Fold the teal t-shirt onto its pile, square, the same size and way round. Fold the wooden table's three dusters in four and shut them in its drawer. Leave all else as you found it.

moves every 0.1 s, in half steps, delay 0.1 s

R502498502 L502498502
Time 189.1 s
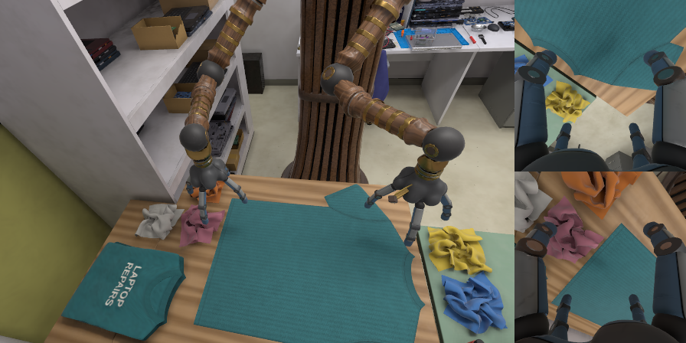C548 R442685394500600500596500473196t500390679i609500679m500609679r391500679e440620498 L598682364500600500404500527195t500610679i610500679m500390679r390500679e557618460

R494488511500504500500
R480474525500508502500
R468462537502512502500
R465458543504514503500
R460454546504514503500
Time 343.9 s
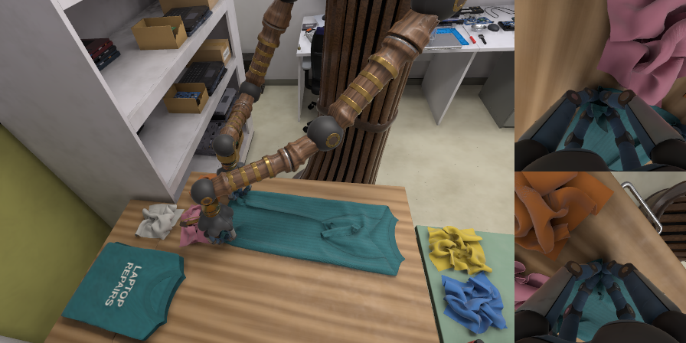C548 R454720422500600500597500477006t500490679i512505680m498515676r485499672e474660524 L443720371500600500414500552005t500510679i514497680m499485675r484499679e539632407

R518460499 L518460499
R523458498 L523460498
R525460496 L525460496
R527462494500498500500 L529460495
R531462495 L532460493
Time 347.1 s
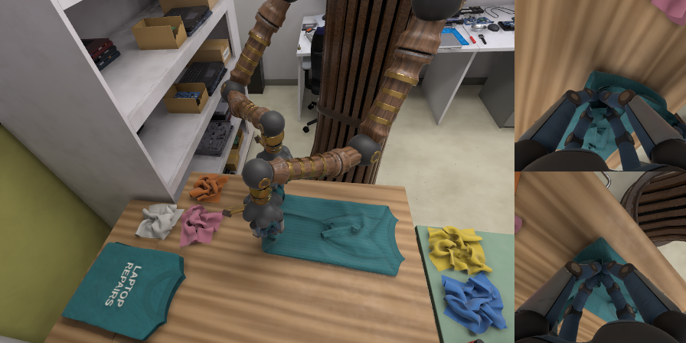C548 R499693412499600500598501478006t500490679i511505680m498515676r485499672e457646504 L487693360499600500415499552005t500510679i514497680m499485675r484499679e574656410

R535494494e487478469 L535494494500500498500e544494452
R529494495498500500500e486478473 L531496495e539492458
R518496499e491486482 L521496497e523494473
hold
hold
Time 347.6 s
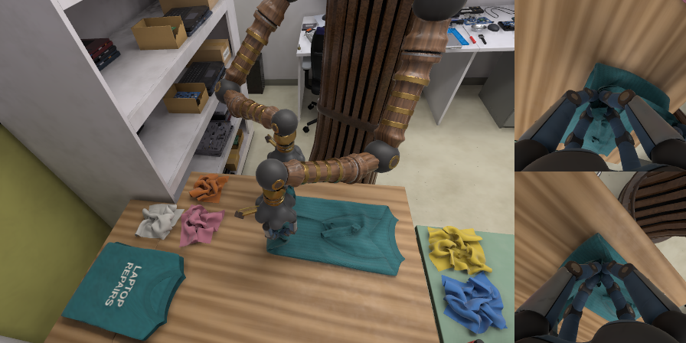C548 R507692410499600500598501478006t500490679i511505680m498515676r485499672e453640497 L496692358500600500415500552005t500510679i514497680m499485675r484499679e585656401

hold
hold
hold
hold
L501498504
hold
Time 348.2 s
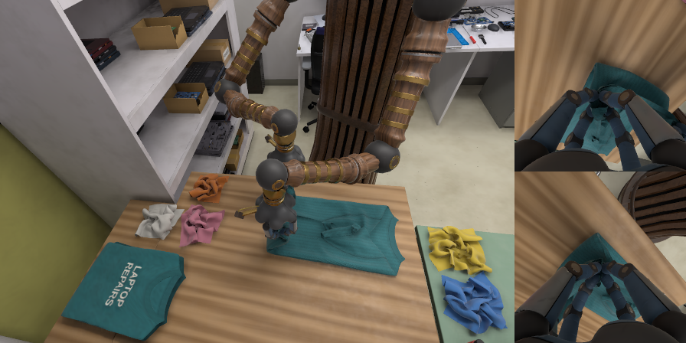C548 R507692410500600500598500478006t500490679i511505680m498515676r485499672e453640497 L496692359500600500415500552005t500510679i514497680m499485675r484499679e585656401

hold
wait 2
R502498500
R502490500e501488496 L502490500e497486495
R502476502e501476496 L502476500e497474495
R502464502e500464498 L500464502e497462495
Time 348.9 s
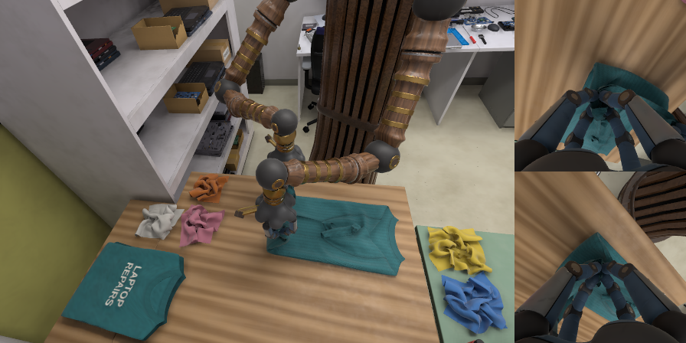C548 R507691410500600499598500478006t500490679i511505680m498515676r485499672e453640497 L496691359500600500415500552005t500510679i514497680m499485675r484499679e585656401

R502454502e499458496 L502454502e495456493
R502448502e499456494 L502446502e495454493
R502454502e499458496 L502452502e495456495
R500460502e500458498 L502460502e497458495
R500460502e500460498 L502462500e497458495
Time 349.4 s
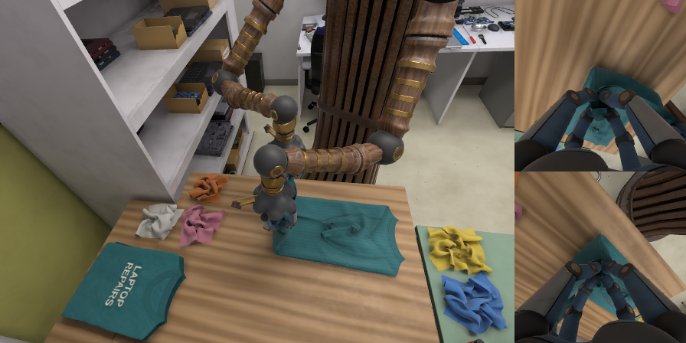C548 R508679410500600499598500478006t500490679i511505680m498515676r485499672e453629496 L496679359500600500415500552005t500510679i514497680m499485675r484499679e585645400

R502460502e501460496 L502460500e497458495
R502460502e501460496 L502460502e497458495
R502460502e500460498 L502460502e496458497
R502460502e500458498 L502458502e496456497
R502458502e501456496 L502458502e497456495
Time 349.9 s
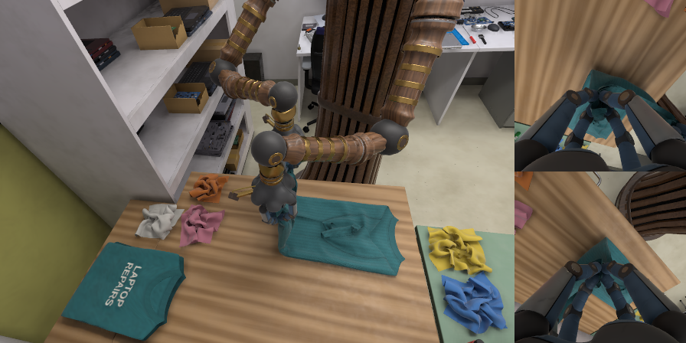C548 R507668410500600499598500478006t500490679i511505680m498515676r485499672e453618496 L496668359500600500415500552005t500510679i514497680m499485675r484499679e585634400

R500458502e501458496 L502460502e497456495
R502462502e500460498 L502462502e496458497
R502470502e502462500 L502468502e498458498
R502480502e502472500 L502480502e498468498
hold
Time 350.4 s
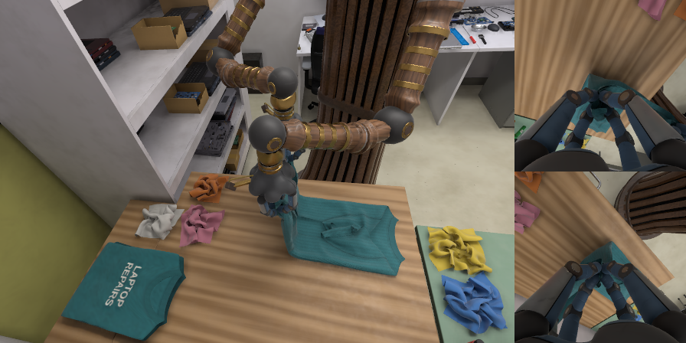C548 R507658410500600500598500478006t500490679i511505680m498515676r485499672e453607497 L496658359500600500415500552005t500510679i514497680m499485675r484499679e585623401

hold
R500498500 L500496500
hold
hold
hold
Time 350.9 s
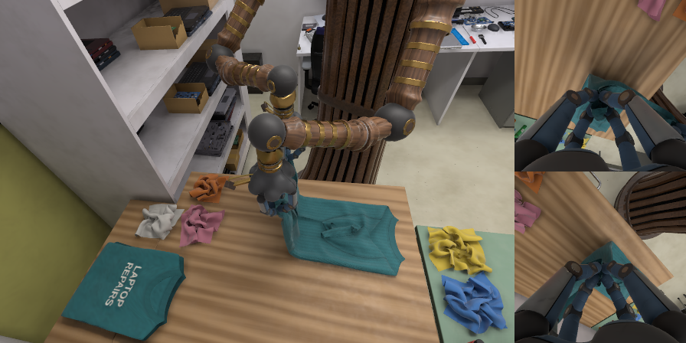C548 R507657410500600499598500478006t500490679i511505680m498515676r485499672e453605497 L496657359500600500415500552005t500510679i514497680m499485675r484499679e585621401

hold
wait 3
B497505500
B491516500
B484529500
B480538501
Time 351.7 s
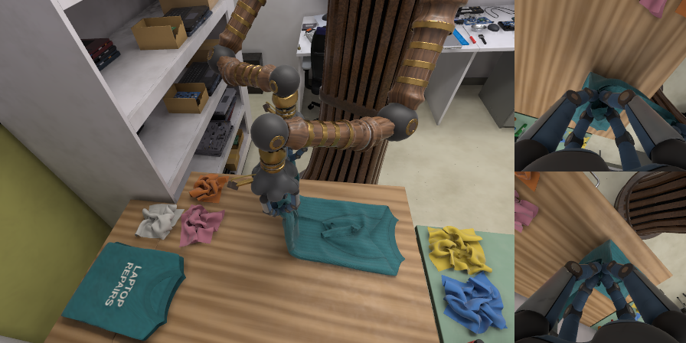C548 R511657409501600499598499478006t500490679i511505680m498515676r485499672e457605496 L499657358501600500415501552005t500510679i514497680m499485675r484499679e588621400

B479538501
B483530501
B491515501
hold
hold
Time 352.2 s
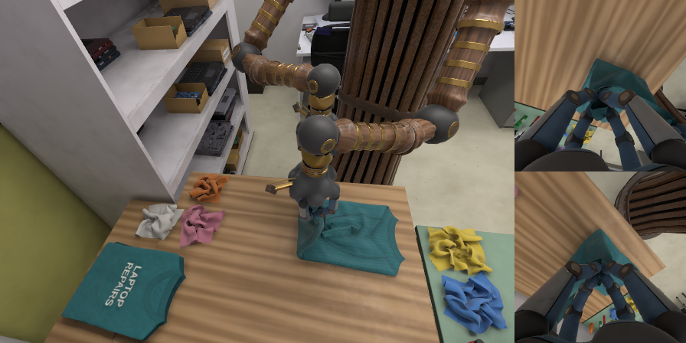C548 R532657404499600500598501479006t500490679i511505680m498515676r485499672e475605492 L521657353499600501414499551005t500510679i514497680m499485675r484499679e607621396

hold
hold
hold
hold
hold
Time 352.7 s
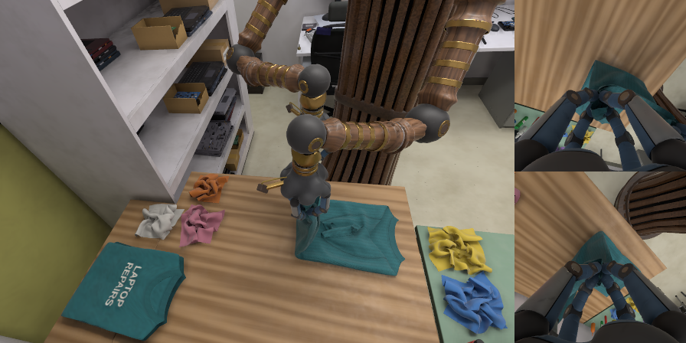C548 R529657405500600499598500478006t500490679i511505680m498515676r485499672e474606492 L517657354500600500414500552005t500510679i514497680m499485675r484499679e606621396

hold
hold
hold
hold
B499501500
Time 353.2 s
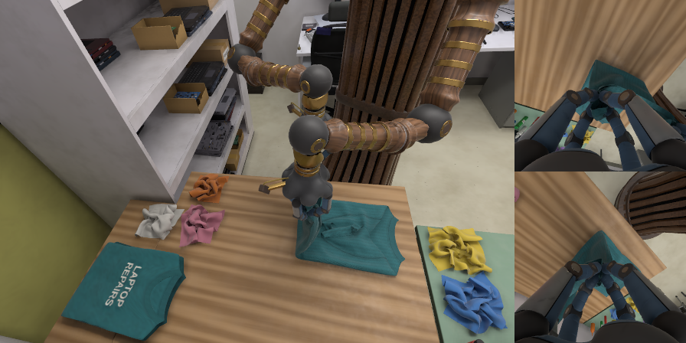C548 R529657405500600499598500478006t500490679i511505680m498515676r485499672e475605492 L517657354500600500414500552005t500510679i514497680m499485675r484499679e607621396

R502498502 L502498502
R497498504 L497498504 B498503501
R493498503 L493498503 B498504501
R491498503 L491498503 B498504500
R489498502 L489498502 B497505499
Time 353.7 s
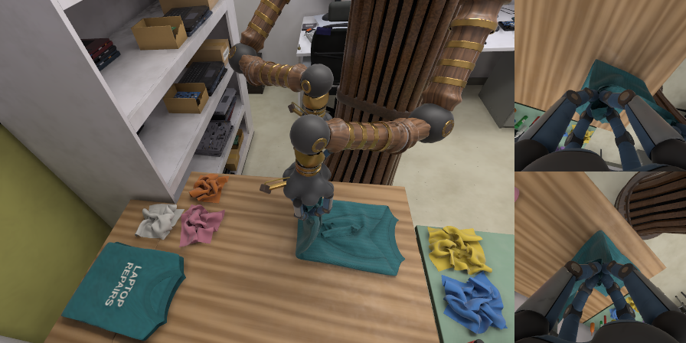C548 R529657405500600499598500478006t500490679i511505680m498515676r485499672e475605492 L518657354500600500414500552005t500510679i514497680m499485675r484499679e608621396

R487500504 L487498504 B496506500
R487498506 L487498504 B496507500
R487498506 L487496504 B496507500
R483498503 L483498503 B495508500
R479498505 L481500505 B494509500
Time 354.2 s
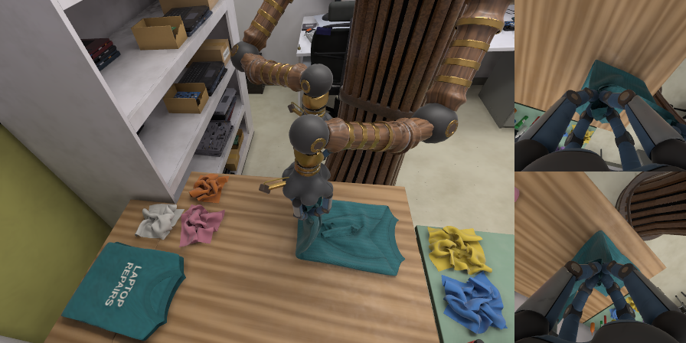C548 R529657405500600499598500478006t500490679i511505680m498515676r485499672e478605494 L518657354500600500414500552005t500510679i514497680m499485675r484499679e608619394

R479498505 L481498505 B494510500
R479498507 L479496505 B494510500
R477500506 L477498506 B494511500
R475500506 L475498506 B493512500
R475498506 L475498506 B492512500
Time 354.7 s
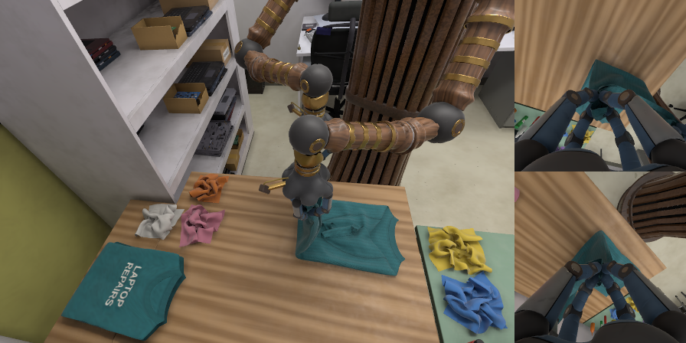C548 R529657405500600499598500478006t500490679i511505680m498515676r485499672e481604496 L518657354500600500414500552005t500510679i514497680m499485675r484499679e610617391

R475498506 L475498506 B492512500
R473498506 L474496508 B492513500
R473498506 L472498508 B492513499
R471498505 L471498505 B492513499
R468498507 L471498505 B492514500
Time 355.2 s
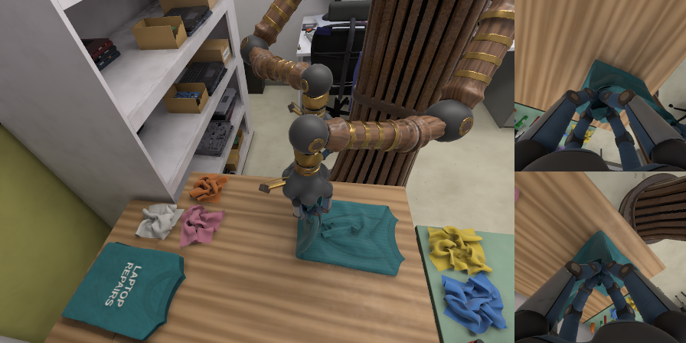C548 R529657405500600499598500478006t500490679i511505680m498515676r485499672e487602499 L518657354500600500414500552005t500510679i514497680m499485675r484499679e613614388

R470500507 L471498505 B491514500
R470500507 L471496505 B491514500
R470498507 L470498507e474478488 B491514500
R470496507 L470498507 B491515500
R471498505 L471498505 B491515500
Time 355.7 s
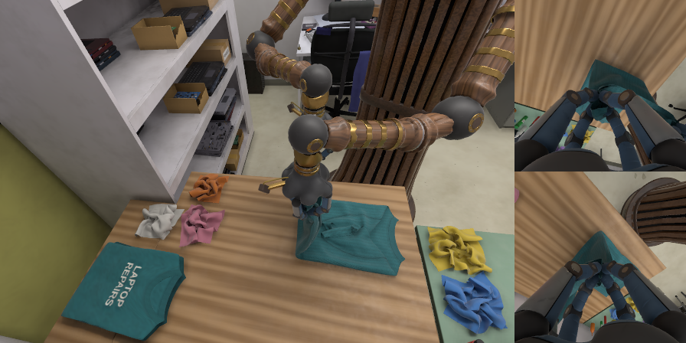C548 R529657405500600499598500478006t500490679i511505680m498515676r485499672e493600503 L518657354501600500414500552005t500510679i514497680m499485675r484499679e615609385

R471498505 L470498507 B492514500
R471498505 L471496505 B492514500
R469498505 L470498507 B492514500
R471498505 L471498505 B492513500
R474498508 L475498506 B492513500
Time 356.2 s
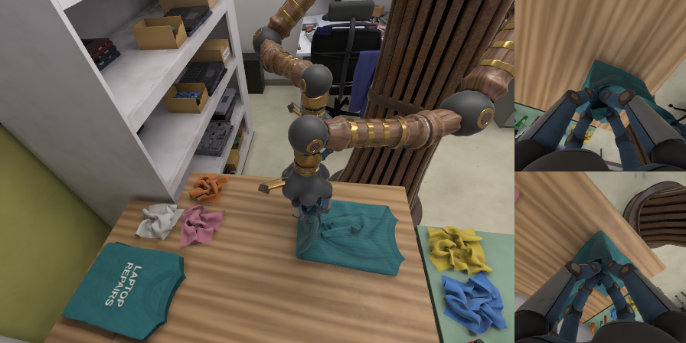C548 R529657405500600499598500478006t500490679i511505680m498515676r485499672e500598505 L517657354501600500414500552005t500510679i514497680m499485675r484499679e617604383

R474498508 L475496506 B492513500
R475498506 L475496506 B492513499
R475498504 L477498504 B492512500
R475498504 L477498504 B493511500
R477498504 L479498503 B493511500
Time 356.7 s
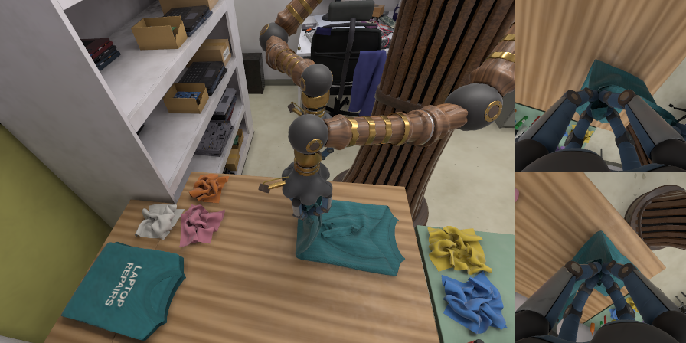C548 R529657405500600499598500478006t500490679i511505680m498515676r485499672e506597507 L518657354501600500414500552005t500510679i514497680m499485675r484499679e618599382

R479498505 L479498505 B494511500
R483498503 L481496505 B494510500
R485498504 L485496504 B495509500
R485498504 L485498504 B495508500
R485498504 L487498504 B495507500
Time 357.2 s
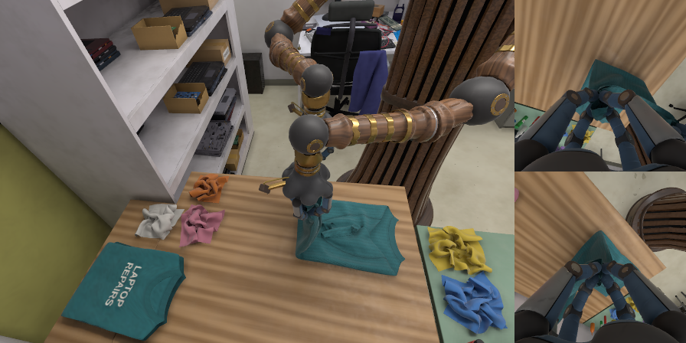C548 R529657405500600499598500478006t500490679i511505680m498515676r485499672e511595508 L518657354500600500414500552005t500510679i514497680m499485675r484499679e619595381

R487498504 L489498504 B496506500
R489498504 L491498505 B497506500
R492498501 L491496503 B497505499
R494498501 L494498499 B497504500
R496498501 L496496499 B498503500
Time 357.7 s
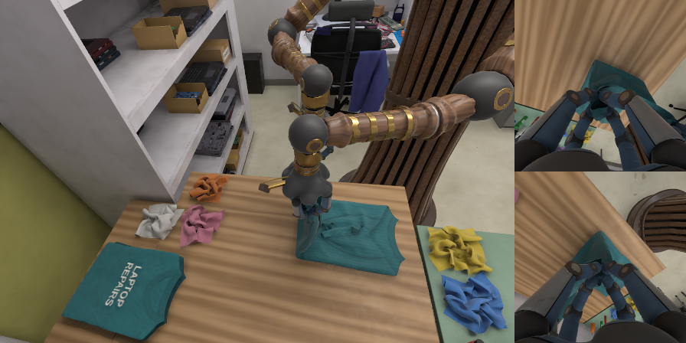C548 R529657405500600499598500478006t500490679i511505680m498515676r485499672e514594509 L517657355500600500415500552005t500510679i514497680m499485675r484499679e619592381

R498498502 L500498502 B499503500
L502498502
R502498500
hold
hold
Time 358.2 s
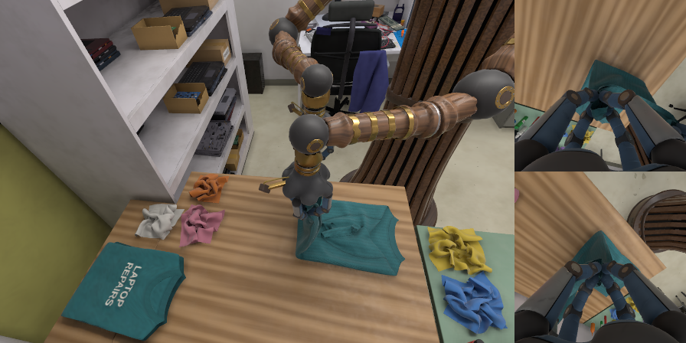C548 R529657405500600499598500478006t500490679i511505680m498515676r485499672e515594509 L518657354500600500415500552005t500510679i514497680m499485675r484499679e619591381

hold
hold
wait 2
R516504499499500504500 L517504497501500506500
R531510497500500510500 L531510495502500511500
R539514494502502514500 L540516492504500513500
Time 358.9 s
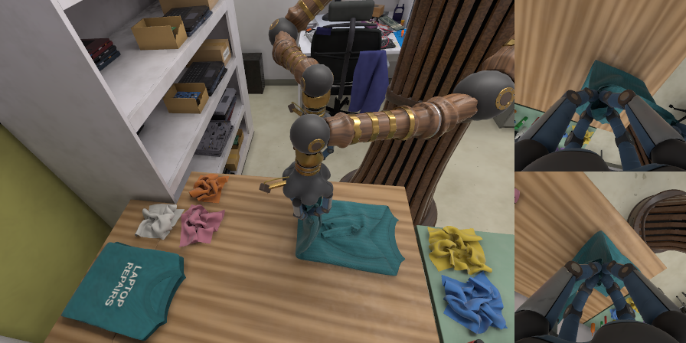C548 R530658405499600499598501478006t500490679i511505680m498515676r485499672e516594509 L518657354498600500415498552005t500510679i514497680m499485675r484499679e621593381

R542516493502502514500 L542516489504500515500
R544520493500502514500 L542520489504500515500
R546522493500502514500 L542522491503500517500
R545524495499500516500 L544524491503500517500
R545526495501500518500 L546526491503500517500
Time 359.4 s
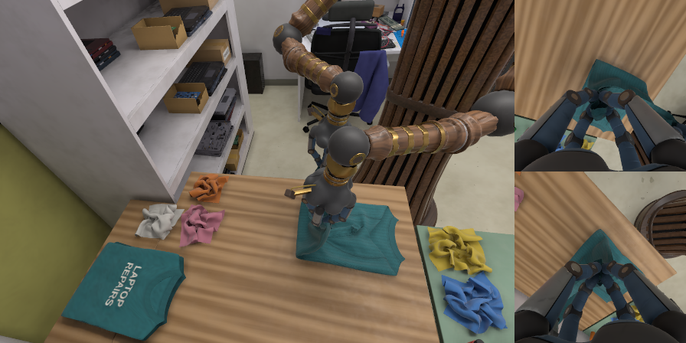C548 R540663403486599500596514476006t500490679i511505680m498515676r485499672e519598502 L529663351484599504416485552005t500510679i514497680m499485675r484499679e638607382

R548528493501502518500 L548530490503500519500
R550530492501502518500 L548532490505500519500
R550532492501502518500 L548532490505500519500
R548532492501502518500 L548534490503500521500
R548536493501502520500 L548538492503500521500
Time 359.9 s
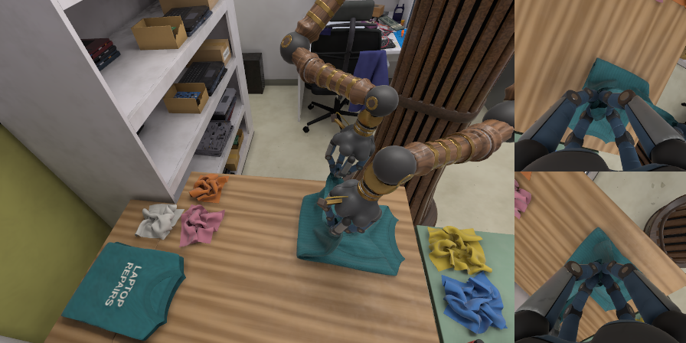C548 R552671401469595501592531475005t500490679i511505680m498514676r485499672e525602492 L540671348467594508420468551005t500510679i514497680m499485675r484499679e656620390

R546538493499502520500 L546538491505500521500
R546540493499500520500 L546540491505500521500
R545542495501500520500 L544542493505500521500
R543542495501502518500 L544544493505500521500
R543542495499502518500 L542542493505500521500
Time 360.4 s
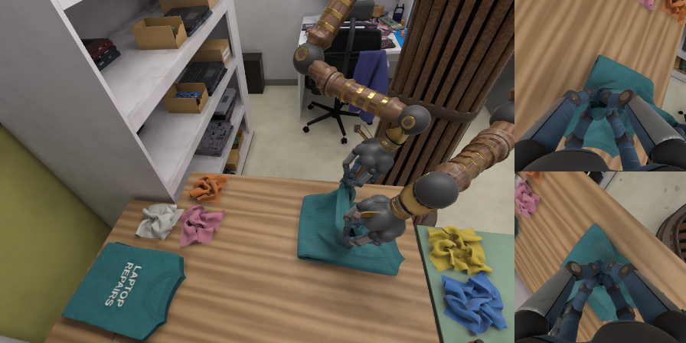C548 R564682399451587503584548474005t500490679i511505680m498514676r485499672e536607479 L552682345449585512428450549005t500510679i514497680m499485675r484499679e671629401

R541542495499502518500 L540542492503498519500
R539540496499502518500 L537542494503498519500
R537538496499500518500 L537540496503500519500
R535538496499500516500 L535540496503500519500
R533538497499500516500 L531538495503500519500
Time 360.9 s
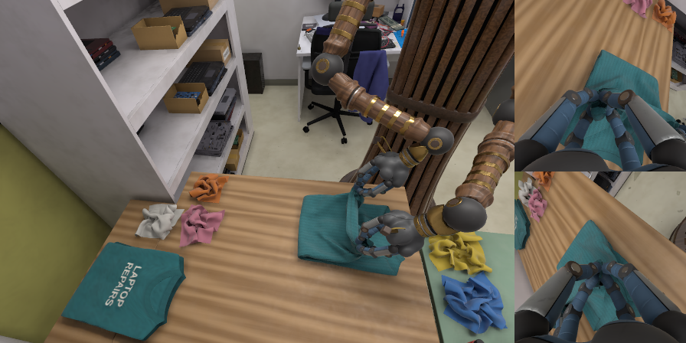C548 R574694396436577505574562473005t500490679i511505680m498514676r485499672e551612467 L562694343434574515439436546005t500510679i514497680m499485675r484499679e679633410

R529538497499500516500 L529536495503500517500
R527536496500502514500 L527534494504500515500
R525532496500502512500 L525534496504500515500
R523528498500500510500 L523530498502500512500
R520526499498500510500 L520524499500500510500
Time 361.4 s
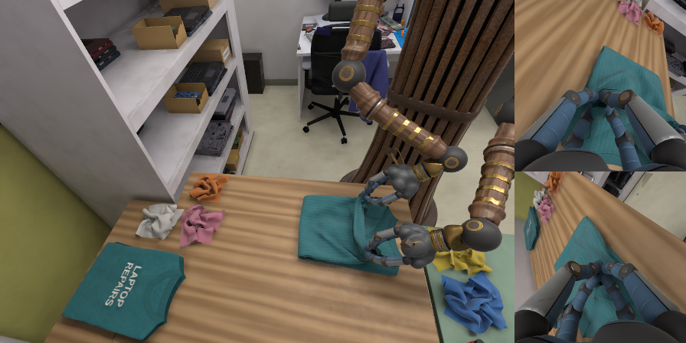C548 R582704395426567507563573473005t500490679i512505680m498514676r485499672e568615459 L570704341423561518450425544005t500509679i514497680m499485675r485499679e682633411

R512514502 L512514500501500506500
hold
R498498502
hold
hold
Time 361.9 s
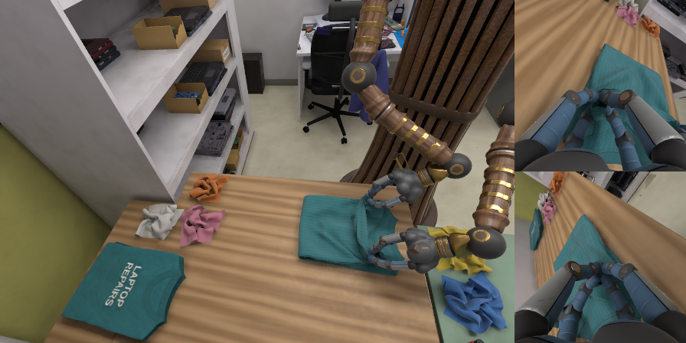C548 R585707394423563506560575472005t500490679i512505680m498514676r485499672e574616456 L573708340420557518454422543005t500509678i514497680m499485675r485499679e682633411

hold
hold
hold
R504498503501496504500 L504498503500500502500
R508498501503494509500 L506498501501500504500
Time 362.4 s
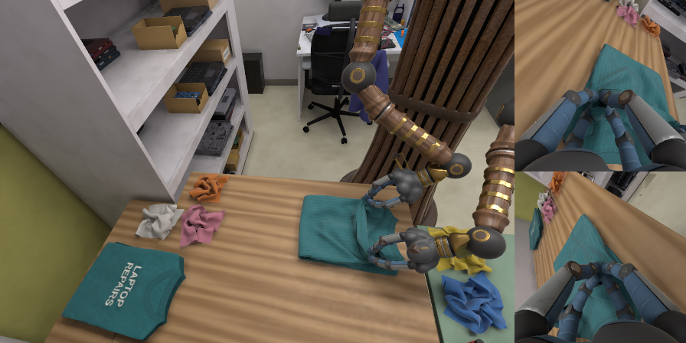C548 R585707394423563506560575472005t500490679i512505680m498514676r485499672e574616456 L573707340420557518454422543005t500509678i514497680m499485675r485499679e682633411

R510498500502494511500 L509496497501500506500
R512496498502494512500 L511496496501500506500
R514496498502492512500 L512496498501500508500
R512498500504492513500 L512496498501500508500
R512498500504492513500 L512496498501500508500
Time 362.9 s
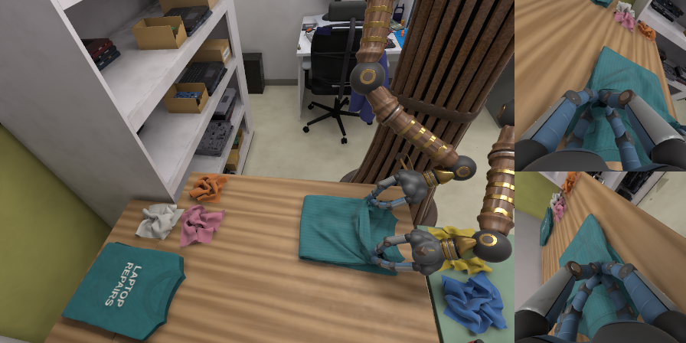C548 R587707393417555503553582478005t500490679i512505680m498514676r485499672e580615453 L575707339417552519459419542005t500509678i514497680m499485675r485499679e683633410

R514498500502490512500 L513496496501500506500
R512498500502490512500 L513498496501500506500
R510496500502492512500 L511498498501500506500
R510496500502494511500 L508496499501500506500
R510498502503496509500 L506496499501500506500
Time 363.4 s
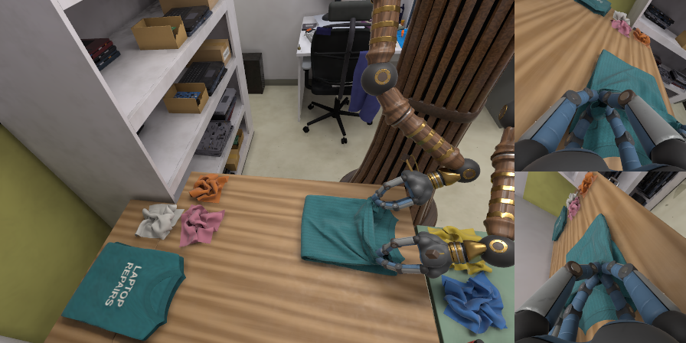C548 R590706392410544497544588485005t500490679i512505680m498514676r485499672e589615449 L578707338414546519464416541005t500509678i514497680m499485675r485499679e684633410

R506498503501496506500 L504498501
R502498502500498502500
hold
hold
hold
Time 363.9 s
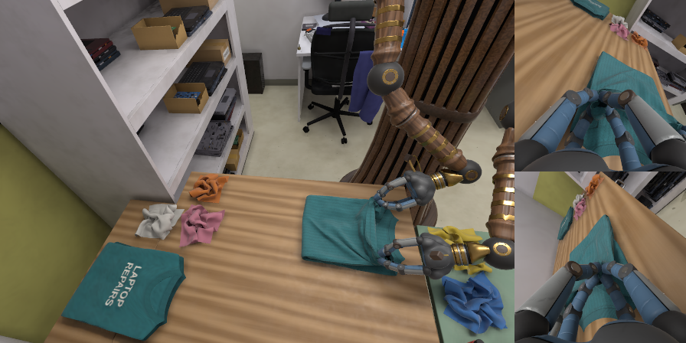C548 R592706392409540496540591487005t500490679i512505680m498514676r485499672e592615449 L579706337412544520467415540005t500509678i514497680m499485675r485499679e684633409

hold
R499498504
hold
R497500504
hold
hold
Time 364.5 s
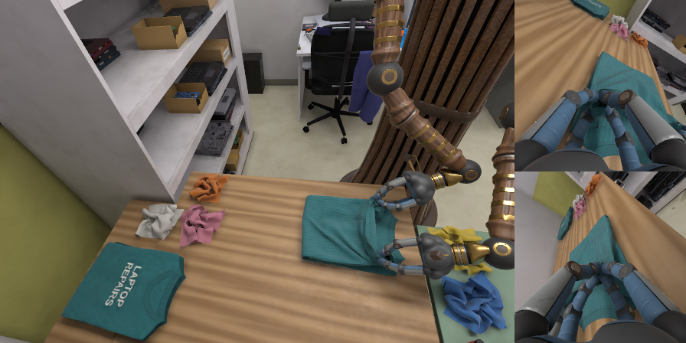C548 R591706392409540496541590487005t500490679i512505680m498514676r485499672e592615449 L579706337412544520467415540005t500509678i514497680m499485675r485499679e684633409

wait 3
Rt500520487 Lt500481487m501520487r530501479
Rt500513490i476495483m502485490r509501495 Lt500488491i476503483m501514491r522501485
Rt500497497i497495493m502500498r498501502 Lt500504497i495503493m501500499r505501494
Rt500485500i513495498m502511503r489501506 Lt500516500i511503498m501489503r491501499
Rt500484501i516496499m502514504r487502507 Lt500517502i514502500m501486505r488501501
Rt500485502i518497502m501513504r488501506 Lt500515502i515501501m501486505r487500502
Rt500495501i508499502m500506502r495500502 Lt500505501i507500501m500494502r493500501
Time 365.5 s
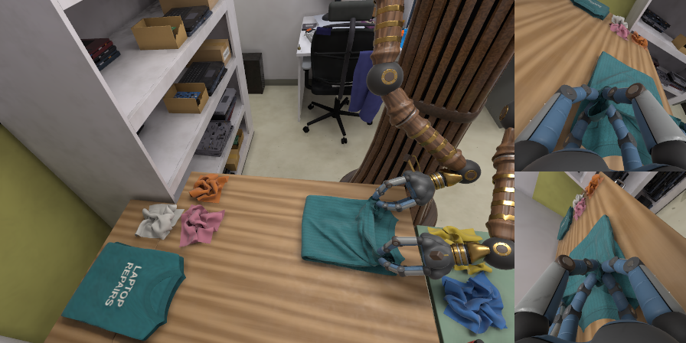C548 R591706392409540496540591487026t500477678i520500677m500522677r477500677e592615449 L579706337412544520467415540026t500523678i521500678m500477677r478500678e684633409

Ri502500501m500501500r499500500 Lm500499500r499500500
Lt500499500i499500500
Lt500499500m500501500
Ri499500500 Lm500501500
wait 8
Le506498489
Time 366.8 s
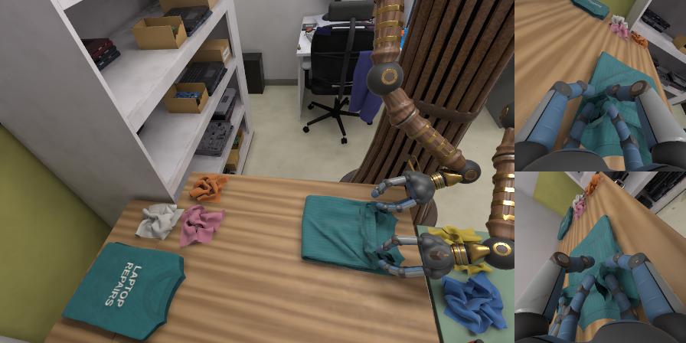C548 R591706392409540496540591487036t500472679i527500679m500527679r473500679e592615449 L579706337412544520467415540035t500527679i527500678m500472679r473500679e684633409

hold
hold
Le508498487
hold
Le510498487
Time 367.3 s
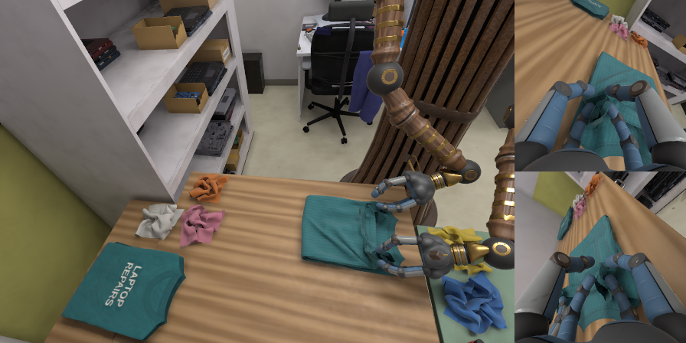C548 R591706392409540496540591487036t500472679i527500679m500527679r473500679e592615449 L579706337412544520466415541035t500527679i527500678m500473679r473500679e686633408

hold
Le510498487
hold
Le510496485
hold
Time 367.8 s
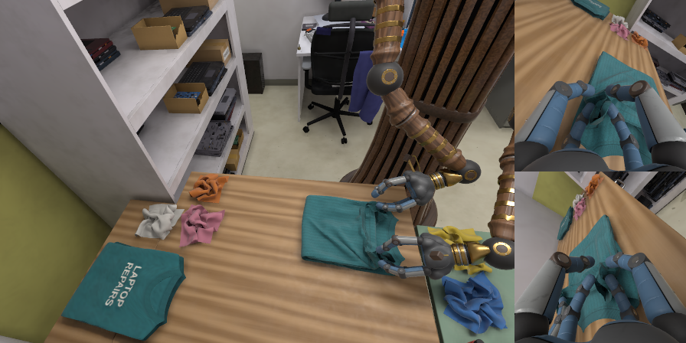C548 R591706392409540496540591487036t500472679i527500679m500527679r473500679e592615449 L579706337412544520467415540035t500527679i527500678m500473679r473500679e688633406

Le513496484
R508496503500500498500 L508494501500500498500
R522490503500502490500 L523490496497500491500
R532484505501504484500 L529484499496502487500
R532480505501504480500 L531478497497500483500
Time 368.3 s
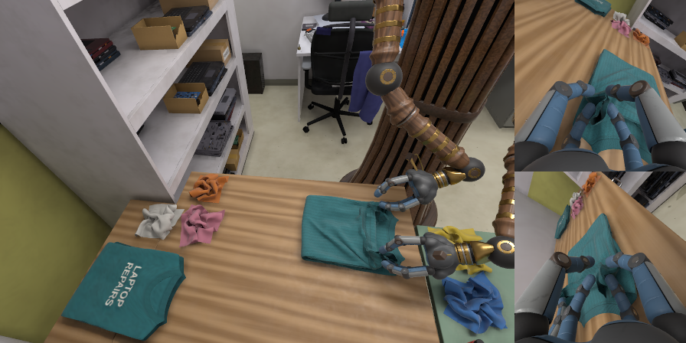C548 R595705392411545496545588487036t500472679i527500679m500527679r473500679e591615449 L582705336414548519463417541035t500527679i527500678m500473679r473500679e691632407

R526474504502504478500e462494498 L525472498497500481500
R518464503502504476500e450488494 L516464499495500481500
R510456500500506476500e440476484 L512456500495500479500
R506446499500506474500e433462473 L508446499496502477500
R504442501502506474500e431462479 L504442501496502477500
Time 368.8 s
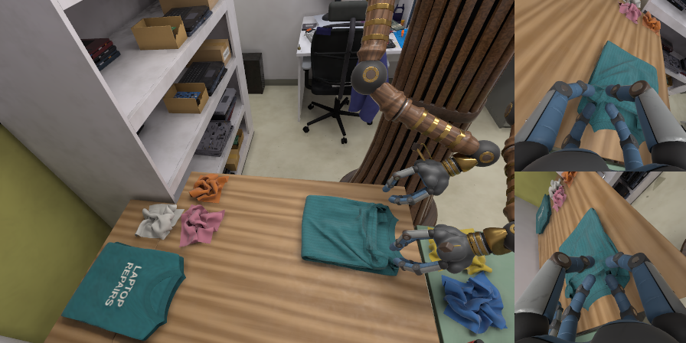C548 R601696392423564500563576485036t500472679i527500679m500527679r473500679e579612448 L588696335425563517448427544035t500527679i527500678m500473679r473500679e691634414

R500442502502506472500e434472495 L500442502496500477500
R495444503502506472500 L495444505496500477500
R487446504502506472500e439484516 L489444506495500479500
R483450505502506474500e436474510 L483450507495502479500
R477452506502506476500e432464505 L479452507495502479500
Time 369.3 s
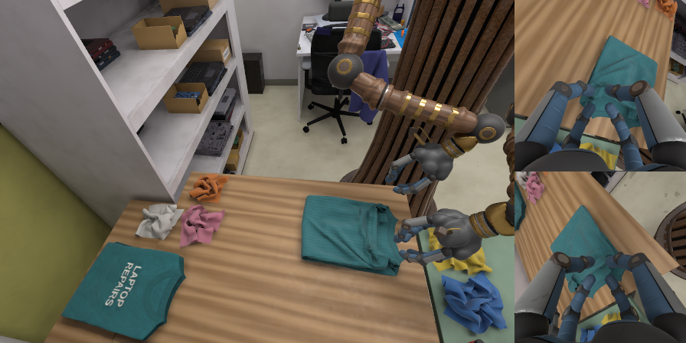C548 R601682393443582503580557483036t500472679i527500679m500527679r473500679e560605449 L588682335440579513434442547035t500527679i527500678m500473679r473500679e690634412

R473456506504506476500e430460507 L476456508495500481500e503486444
R471458505504506476500e432458507 L472458510497500481500e500484439
R472462508502504478500e434456510 L474462508497500483500e493482440
R472466508501504482500e440454509 L472466510496500485500
R477476506502504486500e455462505 L478474509498500489500
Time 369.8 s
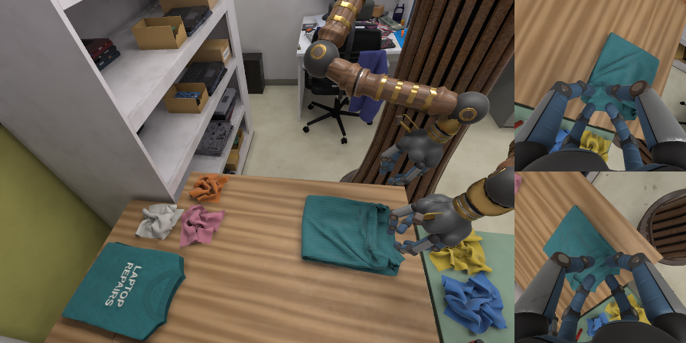C548 R594671394462592506590538480036t500472679i527500679m500527679r473500679e540594452 L581671337456589510425457550035t500527679i527500678m500473679r473500679e690630399

R489488504 L491486507
hold
R502498502 L502498500
hold
B499498502
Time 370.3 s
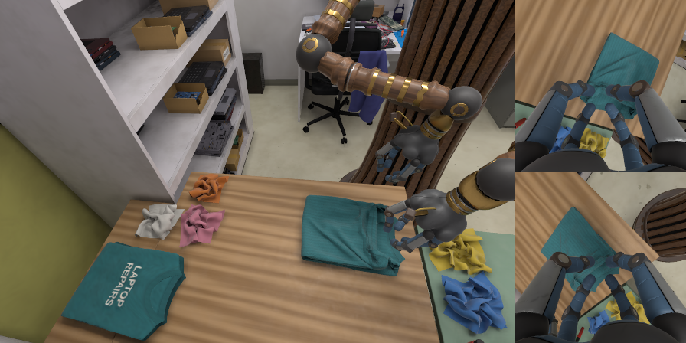C548 R592668395466594508591535479036t500472679i527500679m500527679r473500679e535590453 L579669337459591509423460550035t500527679i527500678m500473679r473500679e688629394

B498491508
B495481517
B492471526
B490461535
B489452542
